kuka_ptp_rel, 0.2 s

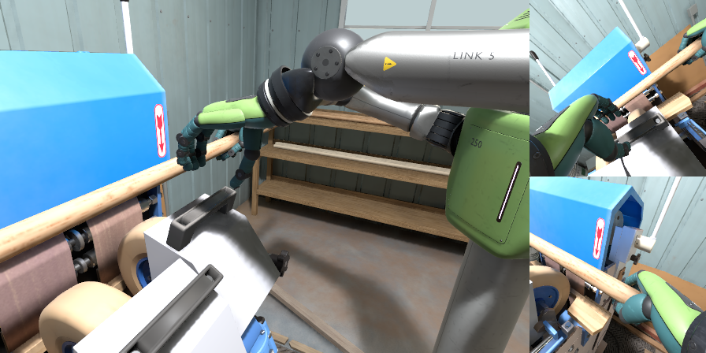R joints 108 45 -102 99 -127 53 -87, 687 -160 1181, 36 34 -87, 92 -29 27, 0, tips 19 52 119, 23 61 123, 6 34 98, -10 27 83, -21 38 101. L joints -53 146 59 79 115 -34 8, 701 135 1260, 26 -16 -95, -81 50 -31, 50, tips 15 -14 124, 21 -80 126, 4 -80 125, -12 -80 122, -27 -82 109. Camera 693 572 1422, -13 -92 -37, -99 13 4

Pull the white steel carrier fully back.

R: PTP_REL {A1 0.30, A2 1.52, A3 -0.61, A4 0.48, A5 0.05, A6 -1.09, A7 -0.09}
L: PTP_REL {A1 -3.03, A2 0.71, A3 0.43, A4 1.46, A5 -5.69, A6 2.69, A7 4.88}
L: GRIP(50.7)
